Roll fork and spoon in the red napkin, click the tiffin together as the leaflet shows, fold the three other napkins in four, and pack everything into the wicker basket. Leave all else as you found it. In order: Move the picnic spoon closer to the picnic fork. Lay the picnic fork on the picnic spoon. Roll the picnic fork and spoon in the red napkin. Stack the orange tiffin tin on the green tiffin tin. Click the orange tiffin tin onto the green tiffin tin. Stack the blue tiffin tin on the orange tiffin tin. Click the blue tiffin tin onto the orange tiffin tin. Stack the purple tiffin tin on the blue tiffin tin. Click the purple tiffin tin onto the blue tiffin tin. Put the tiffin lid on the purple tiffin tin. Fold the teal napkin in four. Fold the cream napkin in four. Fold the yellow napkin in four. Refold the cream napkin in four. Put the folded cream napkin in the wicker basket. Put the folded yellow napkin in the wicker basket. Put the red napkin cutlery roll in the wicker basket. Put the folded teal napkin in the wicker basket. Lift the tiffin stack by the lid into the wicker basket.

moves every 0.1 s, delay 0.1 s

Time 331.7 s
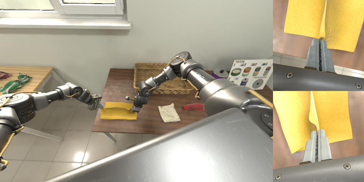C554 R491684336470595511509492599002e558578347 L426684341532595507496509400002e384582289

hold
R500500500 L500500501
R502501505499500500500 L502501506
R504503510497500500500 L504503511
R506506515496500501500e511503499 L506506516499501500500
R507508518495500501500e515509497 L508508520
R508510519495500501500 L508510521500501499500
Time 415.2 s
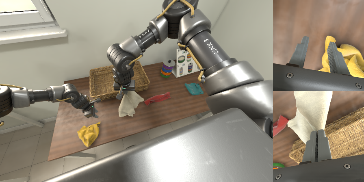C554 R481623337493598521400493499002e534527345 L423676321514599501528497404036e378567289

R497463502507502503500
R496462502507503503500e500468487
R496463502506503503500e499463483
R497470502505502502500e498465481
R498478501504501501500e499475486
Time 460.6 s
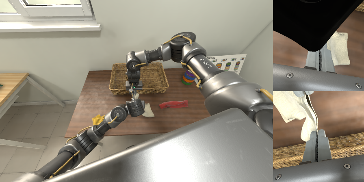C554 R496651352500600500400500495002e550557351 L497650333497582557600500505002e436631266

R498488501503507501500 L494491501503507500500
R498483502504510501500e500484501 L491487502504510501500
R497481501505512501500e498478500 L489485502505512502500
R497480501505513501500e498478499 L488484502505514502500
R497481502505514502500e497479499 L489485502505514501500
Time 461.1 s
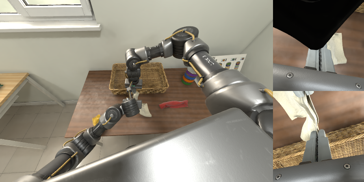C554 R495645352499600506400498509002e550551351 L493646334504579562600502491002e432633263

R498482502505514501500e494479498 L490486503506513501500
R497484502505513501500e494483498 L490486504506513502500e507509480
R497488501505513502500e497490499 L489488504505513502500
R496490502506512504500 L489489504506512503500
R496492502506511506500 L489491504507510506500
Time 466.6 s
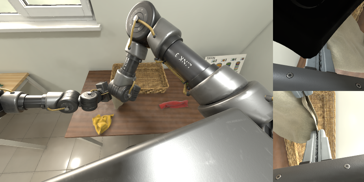C554 R479624359474557578481418554002e507532334 L462624351533547582519582446002e376565288

hold
hold
hold
hold
hold
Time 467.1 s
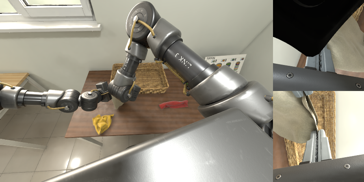C554 R479624359474557578481418554002e508532334 L462624351533547582519582446002e378561290

hold
hold
R500496501497500499500 L500496500498500499500
R499492502494500498500 L499491501495500498500
R499488502492500498500 L499487503492501498500
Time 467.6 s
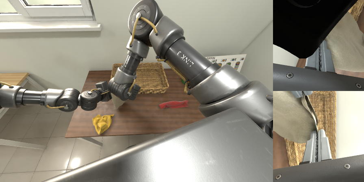C554 R479623359475560576480420556002e510531334 L462623351533548581520581444002e378560290

R500485503491500497500 L499485504490501498500
R499484503490500497500 L499484503490500497500
R498484502489500497500 L498483503489500497500
R498484502489500497500 L497483503489500497500
R498484503490500497500 L497483503489500497500e505470499
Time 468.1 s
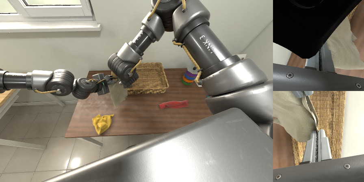C554 R478615360479574564476432570002e525519339 L461614353537560571523568430002e378544291

R498484503490500497500 L498484502490500497500e503473497
R499484502490500497500 L498483502490500497500e503477497
R499483503490500496500 L498483503490500496500e502479496
R498483503490500496500 L498483503490500496500e502482496
R498483503489501497500 L498483502489500497500
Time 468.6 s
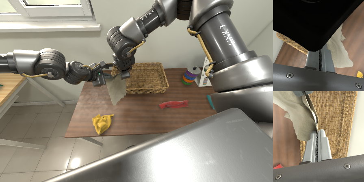C554 R477605362484586549472448581002e536511339 L460605355541570559527552419002e380530289

R498484502490500497500 L498484502490500497500
R500487502492500497500 L499486503492500497500
R500491501494500498500 L500490502494500498500
hold
L500498500
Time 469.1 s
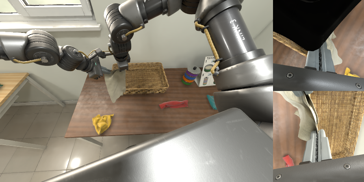C554 R477599363488593536471462588002e540507338 L459598356544576548530538412002e381523288

R500500500
hold
hold
hold
hold
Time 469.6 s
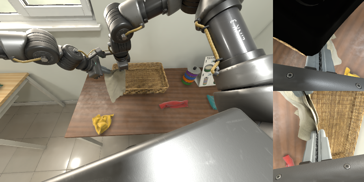C554 R477599363488593536471462588002e540507338 L459598356544576548530538412002e381523288

B502500493
B505500479
R501500501 B510500460
R503501503 L503501503499501500500 B513499446
R504501504 B515499439
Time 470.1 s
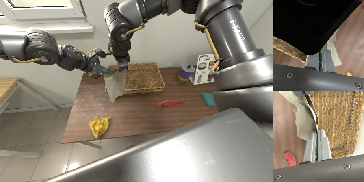C554 R477598363488592536470462588002e538507340 L459597356545576548530538412002e381523285

R504501503499501500500 B515499440
B514499447
B510500460
B505500478
R497498496 L497499496 B505500493
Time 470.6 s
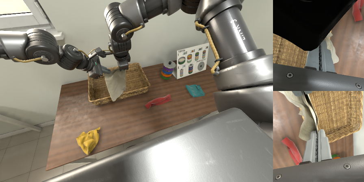C554 R477599363488593535471463588002e538507337 L459598356545576547529537412002e380523286

R497499497 B515500500
R497500500 B529500501
B541500501
L498505509 B548500500
B550500500
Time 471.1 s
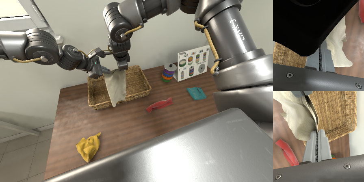C554 R476598363489593536471462588002e540507337 L459597356545576547529538412002e382523286

B546500499
B535500500
B521500500
hold
hold
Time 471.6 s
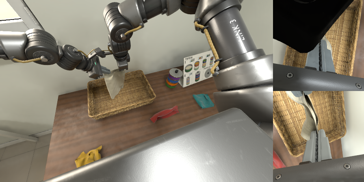C554 R477599362489593535471463588002e540507336 L459598355545576546529537412002e382523285

hold
hold
hold
hold
hold
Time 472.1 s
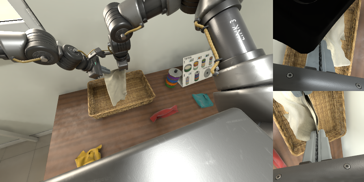C554 R476599363489593535471463588002e539507338 L459598356545576547529537412002e381523287

R501499498
hold
hold
hold
hold
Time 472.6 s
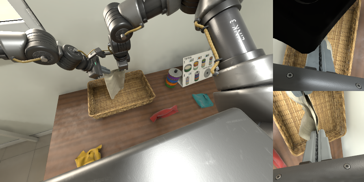C554 R476598363488593536471463588002e539507339 L459597356545576547529537412002e381523288

hold
hold
hold
hold
hold
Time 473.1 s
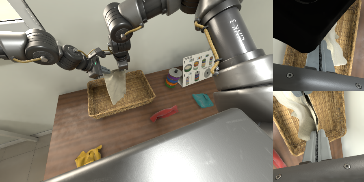C554 R477599363489593535471463588002e539507338 L459598356545576547529537412002e381523288

hold
hold
hold
hold
hold
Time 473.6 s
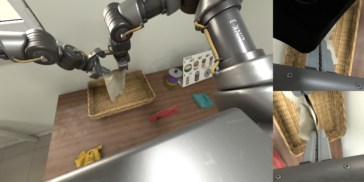C554 R477599363489593535471463588002e539507338 L459598356545576547529537412002e381523287

hold
hold
hold
hold
hold
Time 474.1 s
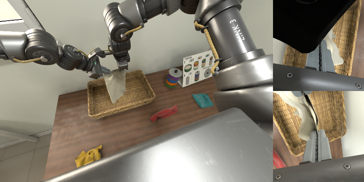C554 R477599363489593535471463588002e539507338 L459598356545576547529537412002e381523287

hold
hold
hold
hold
hold
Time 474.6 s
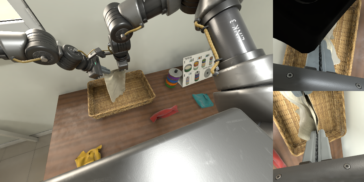C554 R477599363489593535471463588002e539507338 L459598356545576547529537412002e381523288

hold
hold
hold
hold
hold
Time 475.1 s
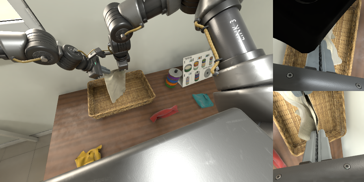C554 R477599363489593535471463588002e539507338 L459598356545576547529537412002e381523288

hold
hold
hold
R500507500 L500507500
R500515500 L500515500
R500522501 L500522501
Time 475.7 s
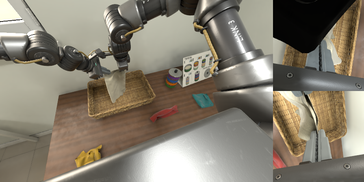C554 R476602363489593535471463588002e539509340 L459601356545576547529537412002e381525289

R500526501 L500527501
R501528501 L501529502
R501528502500499500500 L501529502e503518507
R501528502 L501528502
R501527503501500501500 L501527503501499501500
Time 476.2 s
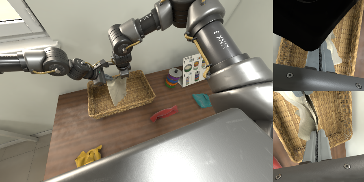C554 R477615364488593535470463588002e537518342 L459614357545576547529537412002e382534291

R499526508502500501500e495517504 L499526508
R496524513502500501500 L496524513502500500500
R494521517 L493521516502500500500
R493520519502500501500 L492520518502500501500
R493519520503500501500 L493519520502500501500
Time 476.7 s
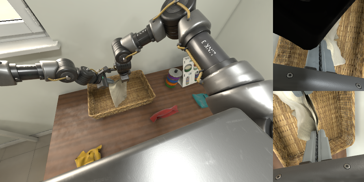C554 R475628370487592537471461587002e534528345 L458627363544575549529540413002e383545294

R494519520503500501500 L494519520503500501500
R493517520504500502500e497511500 L493518520504500501500e508514505
R492516520504500502500e497524503 L493517520504500501500
R492517521504500501500e499530504 L492517521504500502500
R494518522504501501500e497524501 L492517522504500502500
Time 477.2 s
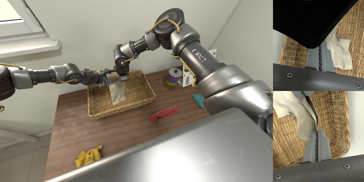C554 R471638381485589543471455584002e531539346 L454637374543573553528545415002e387553297

R493516522504500502500e492519500 L493517522504500501500
R492516522504500502500e495523500 L493516522504500501500
R492515522505500502500 L492515521504500502500
R492515522505500502500 L492516521505499502500
R492514522505500502500e494523497 L493515522505499502500
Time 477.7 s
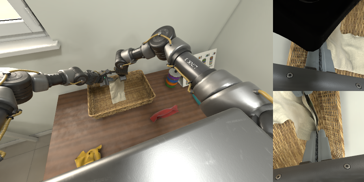C554 R467647394483585550473448581002e529551346 L450646386541570558527552419002e394562300

R492515522505500502500e493525496 L492516522505500502500
R493516522505500502500e494527495 L492516523505500501500
R493516522506500502500e492528494 L492516523505500502500
R492516522507500502500 L492515523506500503500
R492514522507500503500 L493515522507500502500
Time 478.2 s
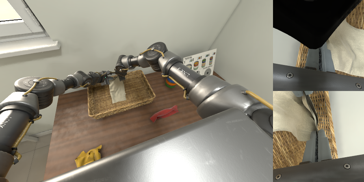C554 R463656406481580557474439575002e524565344 L445655399539566565525560424002e404574301

R493511517506500503500 L494512517507499502500
R496508512505500502500e494519493 L496508512505499502500
R498504506e497513496 L498504506
L500501501501500500500
hold
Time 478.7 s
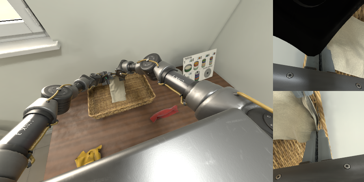C554 R460661413478574563476433570002e520576339 L443660406537561570524567429002e416586301

L499500500
L499500500
hold
R500499501 L500499500
R498495504502500500500 L498495504502500501500
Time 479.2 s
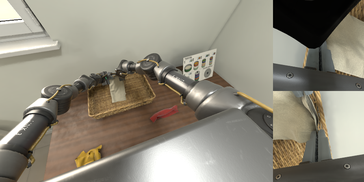C554 R460661413478574563476433570002e520576339 L443660406537561570524567429002e416586301

R496490508504500501500 L496490509504500502500
R495487512506500502500 L495488512506500502500
R495487513508500503500 L495488513508500502500
R495490511509500503500 L496490510509500503500
R497494507508500503500 L497494506508500503500
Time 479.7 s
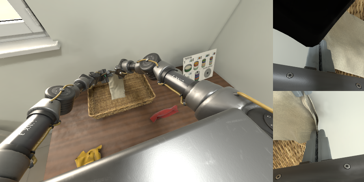C554 R458655419476566571479425562002e519576339 L441655411535554577521575438002e418588301

R499502500505500502500 L499502501505500502500
R502510494e507511501 L501510495
R504516490499500500500 L503516490499500500500
R505519488497500499500 L504519487497500499500
R504520484495500498500 L506520484495500498500
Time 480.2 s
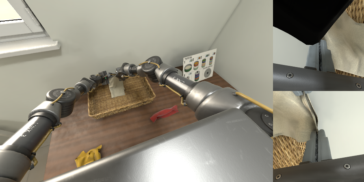C554 R459659416475563573480423560002e522579339 L441659409534552578520577440002e418591300

R504519482493500498500 L505520483493500498500
R505519481492500497500 L505518481492500497500
R507518481492500497500 L506518480492500497500
R506517480492500497500 L506516480492500497500
R506515481492500497500 L505515481492500498500
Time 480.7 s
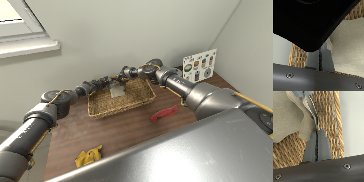C554 R462671406479575563476433571002e524583339 L445671398537561570524567429002e412592298

R505512484493500498500 L504511484493501498500
R503508488495500499500 L504508488495501498500
R501504493497500499500 L502504493497500499500
hold
hold
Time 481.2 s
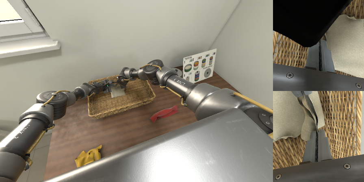C554 R463675400480580557474440576002e524583339 L446674393538565565525560424002e410591297

hold
hold
R501504494498500499500 L500503495498500499500
R501508488496501499500 L501507489495501499500
R501511484493501498500 L501511484493501498500
R501513482492501498500 L501513482492501498500
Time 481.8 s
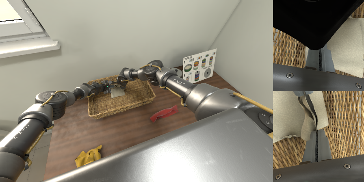C554 R463676398481582555474442577002e524584338 L446676391539567563526557422002e409591297

R501514482492501498500 L501514483492501498500
R501515484491501498500 L500514485491501498500
R501515485491501497500 L500514486491501498500
R501514486492501497500 L501514487492501498500
R501514487492502498500 L501514488492502498500
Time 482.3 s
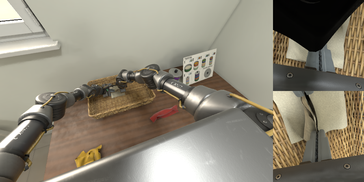C554 R464684389486590542473456586002e519588334 L446683382543574551526544414002e409593296

R502514488492502498500 L501513490492502498500
R501512491493501498500 L501511492493501498500
R500508494495501499500 L501508494495501499500
R500503497 L499504497497500500500
hold
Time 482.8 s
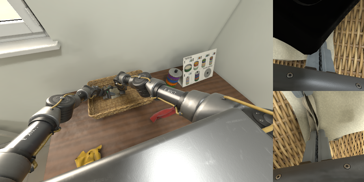C554 R464691384489595530475468591002e509593325 L447690377547579540525532409002e416597296

hold
hold
hold
hold
L499500500
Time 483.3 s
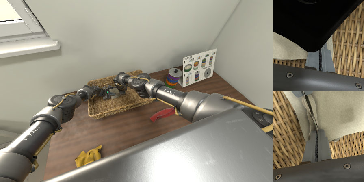C554 R464691383490595530475469592002e509593325 L447690377547579540526531408002e416597296

hold
hold
R501501497499500500520 L501500498500500500520
R502500495 L502500496
R502499495499500499500e510500506 L502499495499500499500
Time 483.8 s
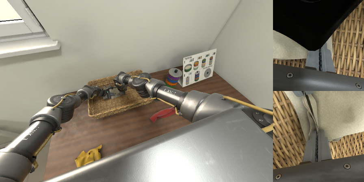C554 R465691383490595529475469592003e509593326 L447690377547579540526531408002e416597296

R501498496e507502504 L502499495
R502500495e508501504 L502499496
R502499494499500500500e510500506 L503499494499501500500
R504499488497500499500 L505499488497501499500
R506499482496500499500 L506498482496500499500
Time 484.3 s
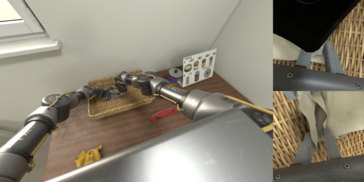C554 R466691380491596528474471592022e515593329 L448690374548579538525529408022e412595296

R506494482496500499500 L506494482496500499500
R506489484496500499500 L505489484496500499500
R504484489497500499500 L504484489497500499500
R503481493498500499500 L502481493498500499500
R501479496498500499500 L501479497
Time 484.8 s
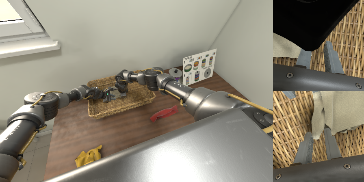C554 R468686372493597522474477594022e523591335 L451685366549581533526523406022e402589295

R501480498 L501480498498500499500
R500488499 L501487499e495487503
hold
hold
R500500500
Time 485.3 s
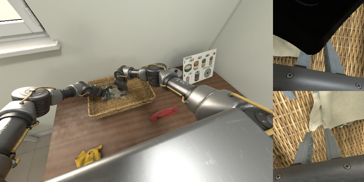C554 R469679371493598520474479594022e526587338 L451678365550581532526521406022e397582296

R500498499499500500528 L499498500500500500514
R502490499 L498491497499498501500
R504480499 L496482495498496502500
R508470497499499499500 L494474492497495503500
R512465496498499499500e516478513 L491470488496493504500
